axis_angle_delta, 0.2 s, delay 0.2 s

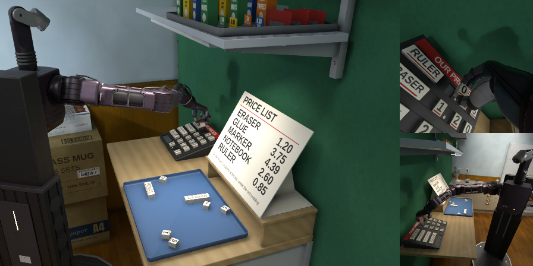R 508 -546 123, -7 -16 -99, 58 -81 9, 21, tips 13 23 104, 20 57 105, 5 56 105, -8 36 47, -18 35 43. Base. Camera -1037 -836 758, 90 17 -40, 19 -98 1

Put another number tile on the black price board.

position: 0.6 -0.4 -1.2; rotation: -0.37 -0.26 -0.89 3.7; gripper: 0.7; thumb: 0.1 1.3 -0.4; index: -0.1 -0.6 -0.2; middle: -0.1 -0.7 -0.3; ring: 0.0 0.0 0.0; little: 0.1 -0.1 0.1
